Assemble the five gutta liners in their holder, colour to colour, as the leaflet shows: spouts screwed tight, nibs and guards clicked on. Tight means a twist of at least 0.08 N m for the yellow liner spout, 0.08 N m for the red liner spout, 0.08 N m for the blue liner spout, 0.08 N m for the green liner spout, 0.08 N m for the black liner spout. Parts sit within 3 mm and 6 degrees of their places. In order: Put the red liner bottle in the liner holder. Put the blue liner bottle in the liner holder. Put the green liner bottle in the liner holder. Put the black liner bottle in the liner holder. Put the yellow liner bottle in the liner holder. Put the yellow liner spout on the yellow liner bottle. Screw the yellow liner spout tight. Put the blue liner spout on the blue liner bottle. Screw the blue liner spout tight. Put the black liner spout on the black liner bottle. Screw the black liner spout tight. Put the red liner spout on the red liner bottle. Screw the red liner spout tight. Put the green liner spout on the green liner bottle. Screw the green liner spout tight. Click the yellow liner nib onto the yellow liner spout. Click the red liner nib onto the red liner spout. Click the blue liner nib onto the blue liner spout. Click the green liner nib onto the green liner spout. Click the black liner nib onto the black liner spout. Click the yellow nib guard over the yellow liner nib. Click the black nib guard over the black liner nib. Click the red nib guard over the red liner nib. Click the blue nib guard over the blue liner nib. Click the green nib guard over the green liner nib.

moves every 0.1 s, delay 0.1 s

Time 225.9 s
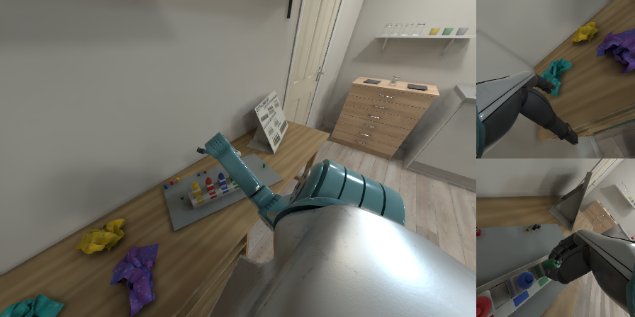C537 R496620383499600500552500585017t515531624i524563625m507563625e531607320 L415614227505600497587494450096t515512623i521394624m504394625e458616174 E440538

hold
hold
Rt501509498i499495499m500496499
R500500500500498500500t499500500i500499500m500500501
R500500500500496500500t500499500i500501500m500501500
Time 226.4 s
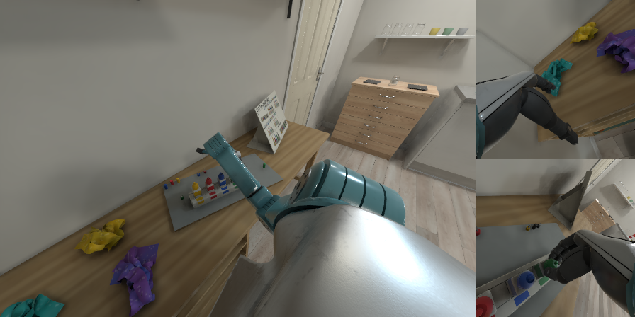C537 R496620383500600500552500585018t516530624i524563625m507563625e530607320 L415614227505600497587494450096t515512623i521394624m504394625e458616174 E440538

R500500500500490500500t500499500i500502500m500502500
R500501500500473500500t500498499m500502499
R501500500500455500500t500498500i500503500m500503500
R502500500500446500500t500495500i500505500m500505500
R501499500500444501500t499497500i500505500
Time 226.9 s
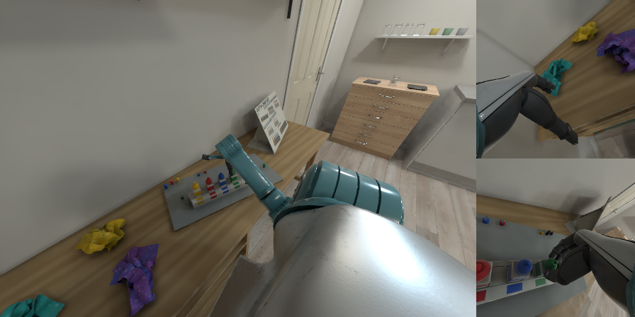C537 R496620383501600500508500600024t516527624i524566626m507566625e540608318 L415614227505600497587494450096t515512623i521394624m504394625e458616174 E440538

R500500500499443501500i500503500
R501499500500443501500
R501499501500443501500
R501499501500443501500
R500499502500443501500e508474527
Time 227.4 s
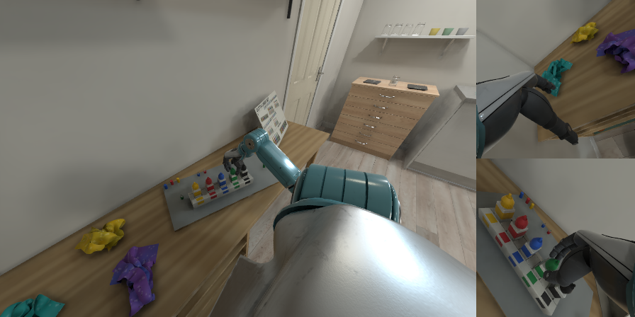C537 R496620383501600500420501559031t515524624i524570626m507570626e561599322 L415614227505600497587494450096t515512623i521394624m504394625e458616174 E440538

R500499501500444501500
R500499501499444501500
R500499501500443500500e478471536
R500499502500443500500
R500499501500447500500t500503500i500497500m500497500
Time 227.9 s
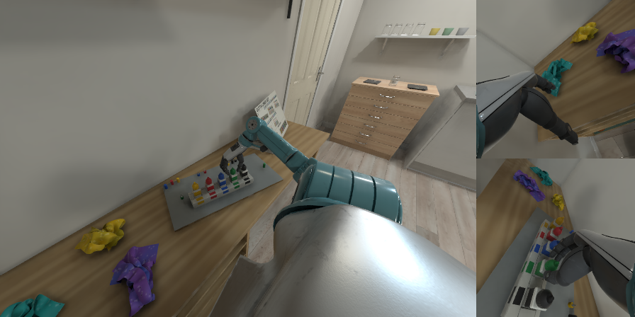C537 R496620383500600501407501463031t515524624i524570626m507570626e559585338 L415613227505600497587494450096t515512623i521394624m504394625e458616174 E440538

R501499501500467500500t500508500i500491500m500491500
Rt500504500i500495500m500496500
R500501500500499500500t500506499i500497499m500497499
R500500500500502500500t501512497i499496498m500495497
R500500500500504500500t502518494i499493497m499492496
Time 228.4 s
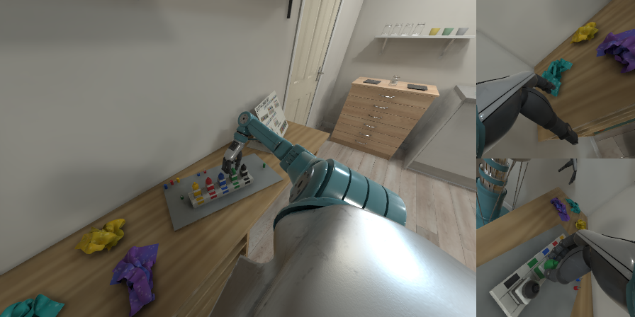C537 R496620384500600500429500430021t515529624i524565625m507565625e549578346 L415613227505600497587494450096t515512623i521394624m504394625e458616174 E440538

R500500500500509500500
R500501500500526500500t501510497i499495499m499494498
R500501499500543500500t500509498e530520476
R501500499500552500500t500510497m500493498
R500500500500554500500t501513496i499494498
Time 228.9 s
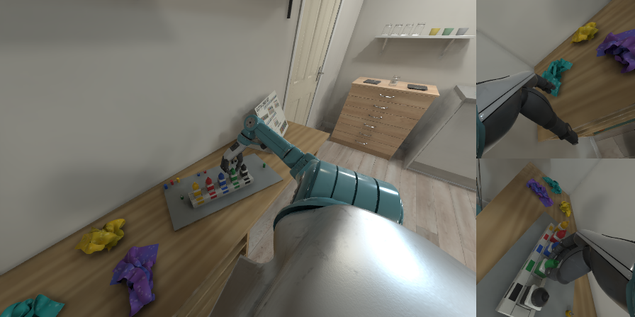C537 R496620384501600500405501468019t515531624i523564625m506565625e557582341 L415614227505600497587494450096t515512623i521394624m504394625e458616174 E440538

R500500500500554500500t502515495i499493498m500492497
R500500499500554501500t502516495e510525469
R500500499500553501500m500491497
R499501499500553500500e490525478
R499501500500554500500
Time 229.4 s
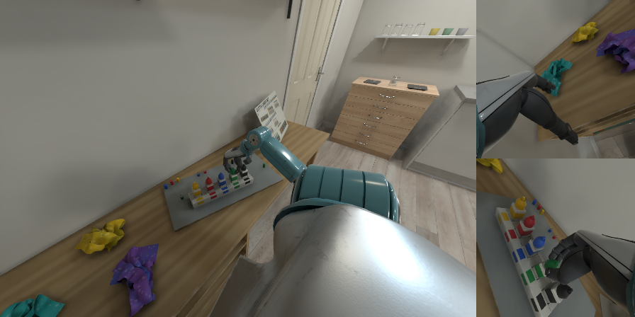C537 R496620383500600500419500559018t515531624i524564625m506565625e565595325 L415614227505600497587494450096t515512623i521394624m504394625e458616174 E440538

R499501500500554500500
R499500500500554500500
R499501499500554499500
R499501500500554499500
R499501500499552499500
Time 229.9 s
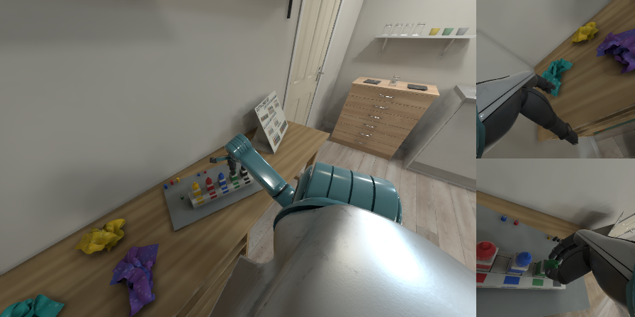C537 R496620383499600500503500600018t515531624i524564625m506565625e550605320 L415613227505600497587494450096t515512623i521394624m504394625e458616174 E440538

R499500499499540499500
R499500499499526499500e469500501
R499500500500513499500
hold
hold
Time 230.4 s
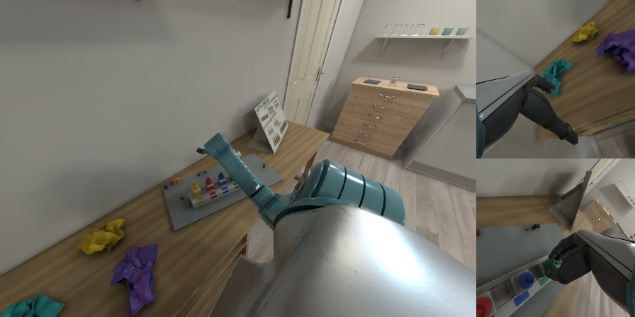C537 R496620383500600500553500585018t515531624i524563625m506565625e532607321 L415614227505600497587494450096t515512623i521394624m504394625e458616174 E440538

R500501500499499500500t501512497i499495499m500493498
R500501499499498500500t500504499i500498499m500498499
R500500499500496500500t500499500i500501500m500501500
R500500500500490500500t500499500
R501501500500473500500t500498500i500502500m500502500
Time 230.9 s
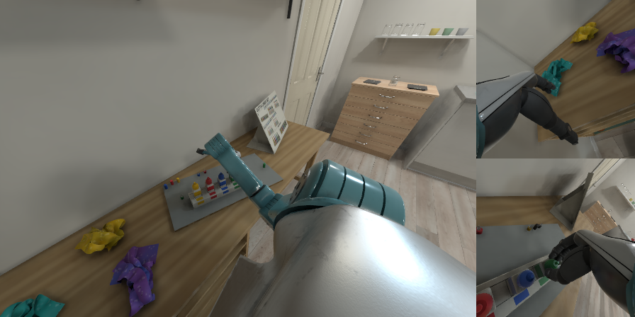C537 R496620383500600500550500586020t515530624i524564625m506566625e532607321 L415614227505600497587494450096t515512623i521394624m504394625e458616174 E440538

R501501500500455500500t500498500i500503500m500502500
R501500500500446500500t500497500i500503500m500503500
R501499500500443500500
R501499500500443500500t500498500
R501499500500443501500t500498500i500501500m500501500
